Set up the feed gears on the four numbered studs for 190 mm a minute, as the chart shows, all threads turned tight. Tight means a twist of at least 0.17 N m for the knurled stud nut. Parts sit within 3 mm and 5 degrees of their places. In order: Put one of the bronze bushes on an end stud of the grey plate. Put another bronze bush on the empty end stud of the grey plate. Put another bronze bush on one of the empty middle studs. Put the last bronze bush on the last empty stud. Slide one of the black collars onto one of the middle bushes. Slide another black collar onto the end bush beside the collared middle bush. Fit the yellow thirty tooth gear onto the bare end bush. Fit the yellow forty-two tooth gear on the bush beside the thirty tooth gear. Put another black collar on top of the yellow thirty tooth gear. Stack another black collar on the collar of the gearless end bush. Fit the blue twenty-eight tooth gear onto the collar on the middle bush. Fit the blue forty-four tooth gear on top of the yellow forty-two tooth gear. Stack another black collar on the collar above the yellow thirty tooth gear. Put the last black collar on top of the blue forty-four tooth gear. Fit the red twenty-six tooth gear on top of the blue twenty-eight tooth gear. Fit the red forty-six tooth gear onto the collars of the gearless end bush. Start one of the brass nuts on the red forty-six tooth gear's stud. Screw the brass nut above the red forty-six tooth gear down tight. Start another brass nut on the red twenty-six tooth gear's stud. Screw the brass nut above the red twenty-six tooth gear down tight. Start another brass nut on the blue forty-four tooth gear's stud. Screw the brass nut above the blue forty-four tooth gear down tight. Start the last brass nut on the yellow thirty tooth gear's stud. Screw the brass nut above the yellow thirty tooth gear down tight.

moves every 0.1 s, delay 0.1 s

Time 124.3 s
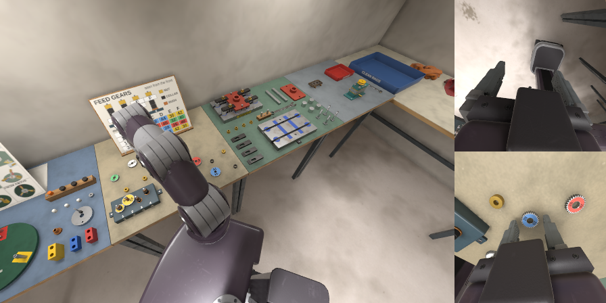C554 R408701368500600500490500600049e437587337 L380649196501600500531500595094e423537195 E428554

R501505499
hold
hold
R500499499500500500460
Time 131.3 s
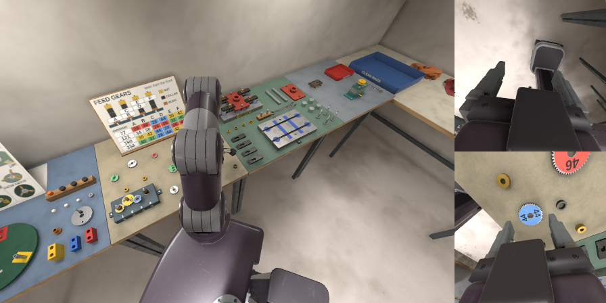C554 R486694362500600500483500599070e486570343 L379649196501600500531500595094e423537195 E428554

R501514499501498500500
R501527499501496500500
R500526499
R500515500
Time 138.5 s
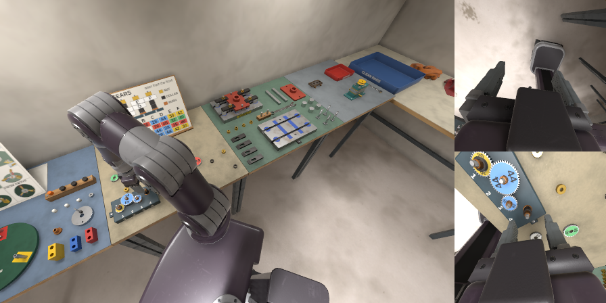C554 R411680336499600500485500599055e439562316 L380649196501600500531499595094e423537195 E428554

R548497529
R549499529501500499496
R549501529
R548502529501501499496
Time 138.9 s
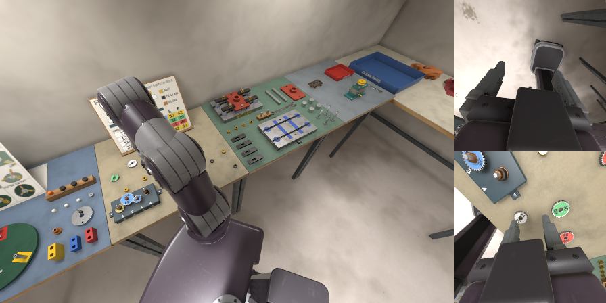C554 R430679348499600500485500599047e451559324 L380649196501600500531499595094e423537195 E428554

R548503529
R548505530500500499495
R548507530
R548509529
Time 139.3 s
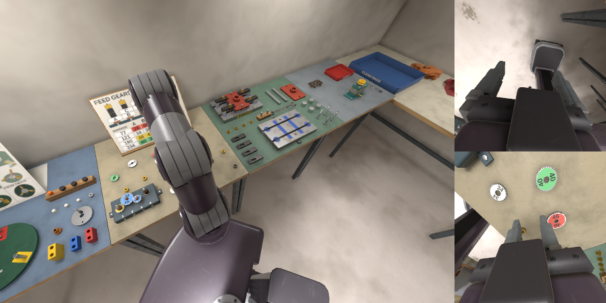C554 R450680360499600500485500599038e463560333 L379649196501600500531499595094e423537195 E428554

R547510529
R547513528
R546516527
R539519522501500499497
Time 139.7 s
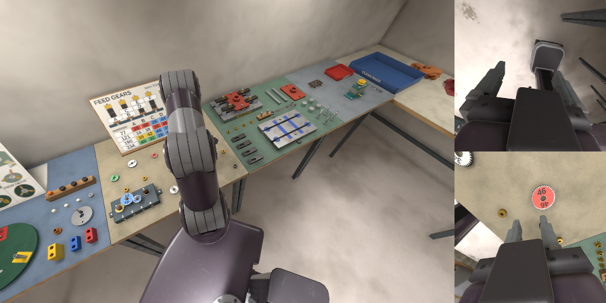C554 R469685372499600499485501599038e475565342 L379649196501600500531500595094e423537195 E428554

R528521516
R516517509
R507509503
hold
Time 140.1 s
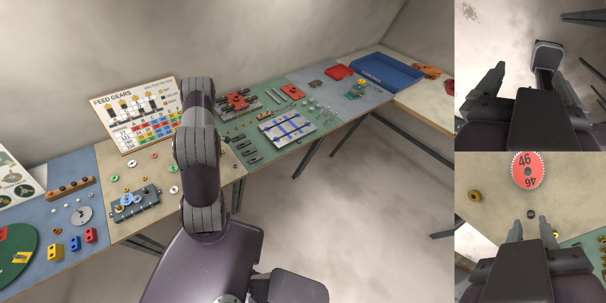C554 R481693379500600499485501599035e482573348 L379649196501600500531500595094e423537194 E428554

hold
R500499499
hold
hold
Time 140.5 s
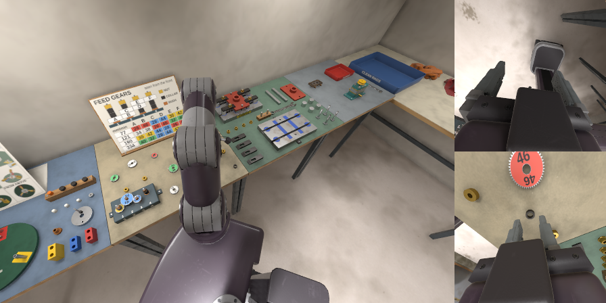C554 R481694379500600500485500599035e483574348 L379649196501600500531500595094e423537195 E428554

R500514499
R500527499
R500526499
R501515499
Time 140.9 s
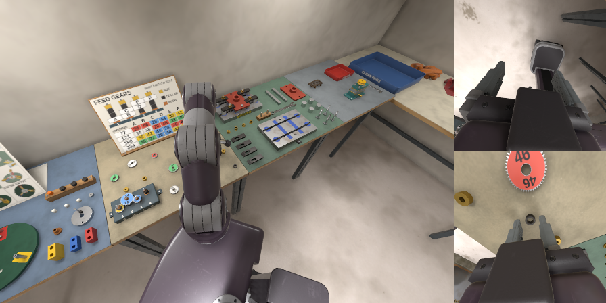C554 R481701379500600500485500599035e482579351 L379649196501600500531500595094e423537195 E428554

R501505499
hold
hold
R500499499500500500465
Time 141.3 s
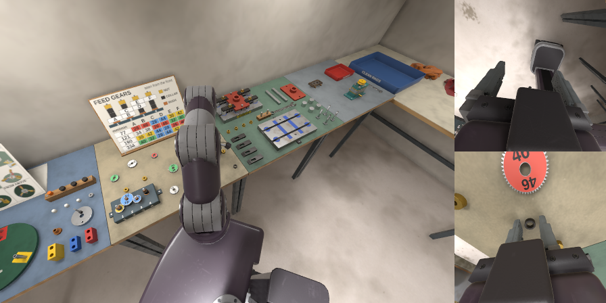C554 R481703379500600500485500599035e482582352 L379649196501600500531500595094e423537194 E428554

R500500499
hold
hold
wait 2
R491492494
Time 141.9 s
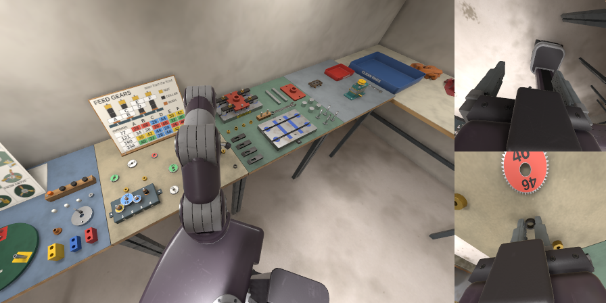C554 R481703379500600500485500599020e482582352 L379649196501600500531500595094e423537194 E428554

R480484489500501500500
R467478484
R457478478
R452480474
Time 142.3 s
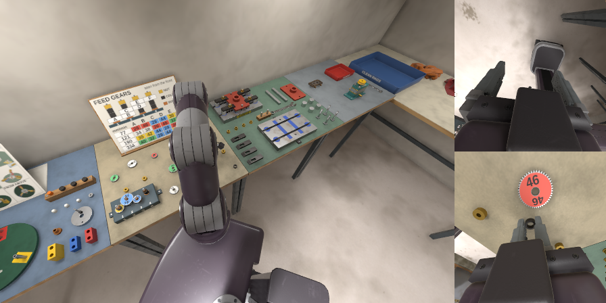C554 R473698375501600500486500599020e476577348 L379649196501600500531500595094e423537194 E428554

R451482472
R451483471500501501500
R451484470
R451485469
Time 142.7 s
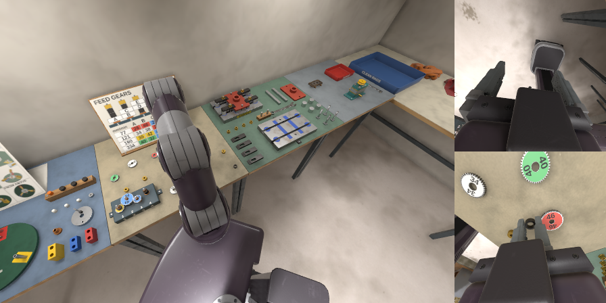C554 R451690363501600501487499599020e463569340 L379649196501600500531500595094e423537195 E428554

R452486469
R452487468
R453487467499501501500
R453488466
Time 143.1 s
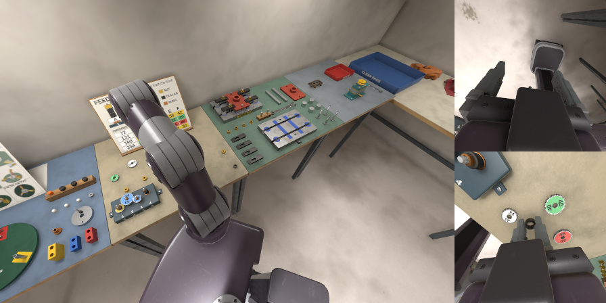C554 R430685351501600501487499599020e450565329 L379649196501600500531500595094e423537195 E428554

R453489465
R454490464
R455491463
R455492463
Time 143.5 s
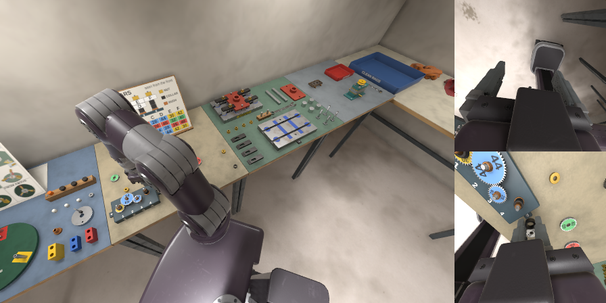C554 R413681339501600501488499599020e440563318 L380649196501600500531500595094e423537195 E428554

R455494461499501501500
R456498460
R459502462
R467508469
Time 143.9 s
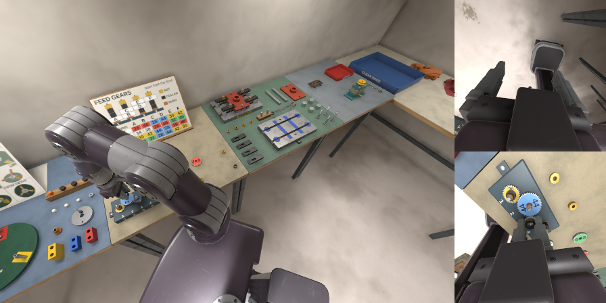C554 R392679321501600501489499599020e431565307 L380649196501600500531500595094e423537195 E428554

R478513478
R489510489
hold
hold
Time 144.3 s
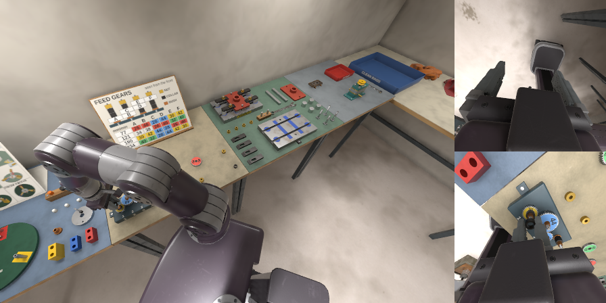C554 R384683314501600501489500599020e425571302 L380649196501600500531500595094e424537195 E428554

hold
hold
hold
R500506500
R501512500
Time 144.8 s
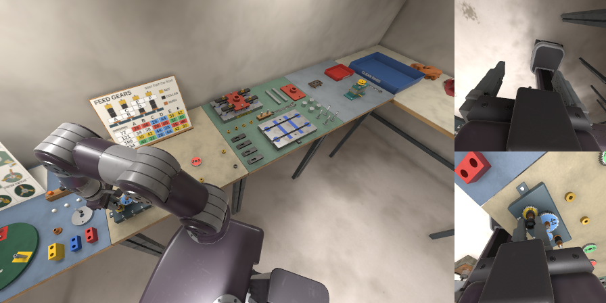C554 R384683314500600500489500599020e425571302 L380649196501600500531500595094e423537195 E428554

R501512500
R501508501500501501500
R501504500
hold
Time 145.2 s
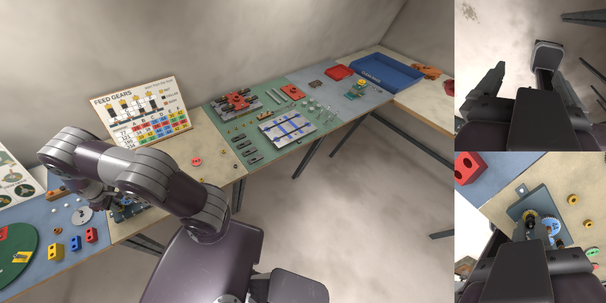C554 R384688314500600500489500599020e423574302 L380649196501600500531500595094e424537195 E428554

hold
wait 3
R502499501
hold
hold
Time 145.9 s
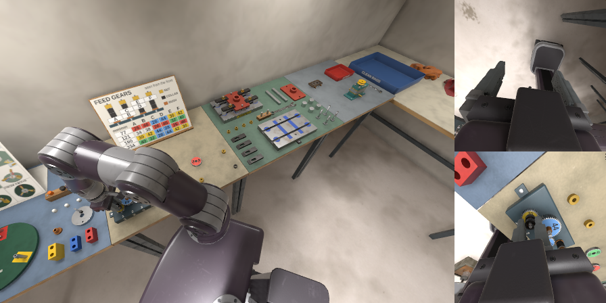C554 R384688314500600500490500599020e423575302 L380649196501600500531500595094e424537195 E428554

hold
R501503500
R501506500
hold
hold
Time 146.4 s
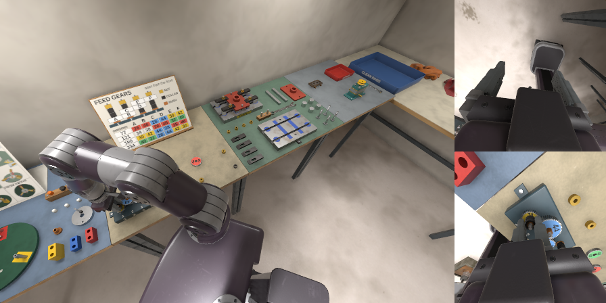C554 R384690314500600500490500599020e423576302 L380649196501600500531500595094e424537195 E428554

hold
R501500500500500500510
R501500500500500500509
hold
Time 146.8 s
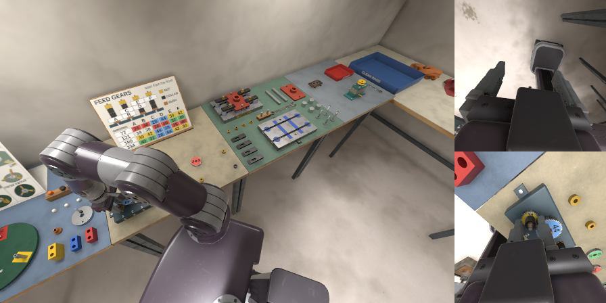C554 R384690314500600500490500599030e422576302 L380649196501600500531500595094e424537195 E428554

hold
R504493502
R509483505
R519476511
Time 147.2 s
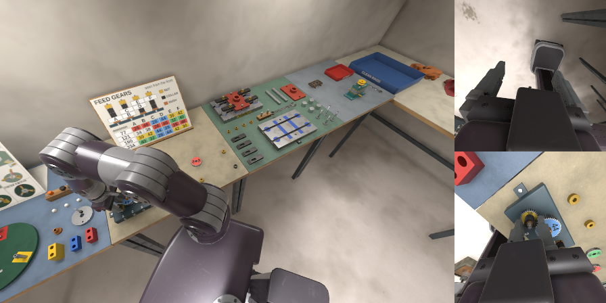C554 R385688315500600500490500599029e423575303 L380649196501600500531500595094e424537195 E428554

R532475519
R541478525
R546482527
R548487528
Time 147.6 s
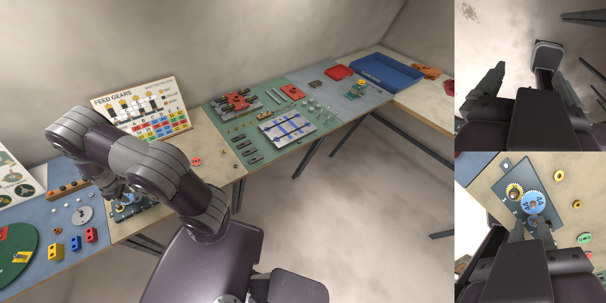C554 R398679323499600500490500599029e432565306 L380649196501600500531499595094e423537195 E428554

R549490527
R549492527500500499503
R550494526
R551495526
